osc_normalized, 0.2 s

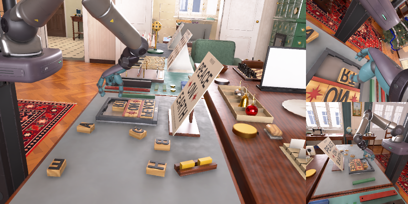R 371 80 77, 2 7 -100, -99 12 -1, 59, tips 15 10 124, 24 84 126, 7 84 125, -10 40 66, -21 39 60. Base. Camera 579 -901 434, -3 93 -36, 100 5 5

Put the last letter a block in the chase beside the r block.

[-0.009, 0.003, 0.001, -0.020, 0.004, -0.012, -0.24, 0.000, 0.000, 0.000, 0.000, 0.000, 0.000, 0.000, 0.000, 0.000, 0.000, 0.000, 0.000, 0.000, 0.000, 0.000, 0.000, 0.000, 0.000]
